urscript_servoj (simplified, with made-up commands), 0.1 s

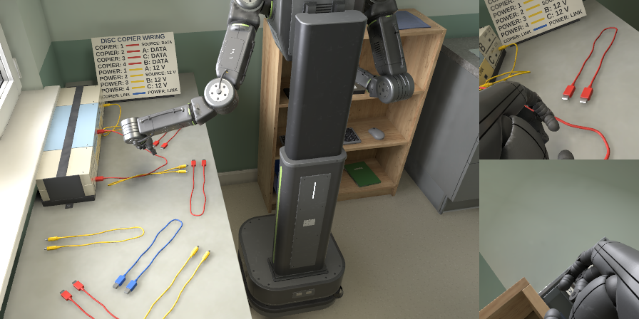R joints -44 8 -6 128 -54 22 42, 342 -107 1045, 83 27 -49, 37 40 84, 12, tips 14 22 90, 14 57 91, 5 36 62, -8 33 56, -18 33 50. L joints -43 16 73 67 90 -81 -72, 2 553 882, 8 -33 -94, -97 -25 1, 13, tips 14 -22 91, 14 -57 91, 5 -36 63, -8 -33 55, -18 -33 50. Torso joints 895. Base. Camera -1239 490 1783, 77 -15 -62, -19 -98 1
right: servoj([-0.7632, 0.1354, -0.0993, 2.2376, -0.9430, 0.3818, 0.7382])
right: rq_move(216)
right: set_thumb([0.014, 0.022, 0.090])
right: set_index([0.014, 0.057, 0.091])
right: set_middle([0.005, 0.036, 0.062])
right: set_ring([-0.008, 0.033, 0.056])
right: set_little([-0.018, 0.033, 0.050])
left: servoj([-0.7557, 0.2844, 1.2812, 1.1761, 1.5659, -1.4068, -1.2525])
left: rq_move(215)
left: set_thumb([0.014, -0.022, 0.091])
left: set_index([0.014, -0.057, 0.091])
left: set_middle([0.005, -0.036, 0.063])
left: set_ring([-0.008, -0.033, 0.055])
left: set_little([-0.018, -0.033, 0.050])
set_torso([0.895])
set_base([0.000, 0.000, 0.0000])

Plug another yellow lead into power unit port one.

right: servoj([-0.7922, 0.1177, -0.0968, 2.2524, -0.9419, 0.4024, 0.7164])
right: rq_move(215)
right: set_middle([0.005, 0.036, 0.063])
left: servoj([-0.7558, 0.2950, 1.2891, 1.1400, 1.5769, -1.4174, -1.2794])
left: set_index([0.014, -0.058, 0.091])
left: set_ring([-0.008, -0.033, 0.056])
left: set_little([-0.018, -0.033, 0.049])
set_base([0.019, -0.007, 0.0018])
